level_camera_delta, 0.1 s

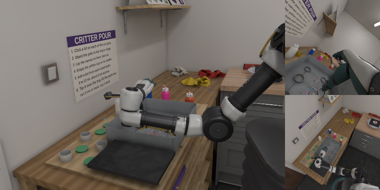R -8 345 1006, 20 72 67, 21 -70 69, 96, tips 15 -12 123, 21 106 124, 4 106 125, -13 107 122, -28 104 102. Base. Camera 568, -1 32 95, 100 4 0

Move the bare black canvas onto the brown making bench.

R499500499i500500500r500500500 B527557488
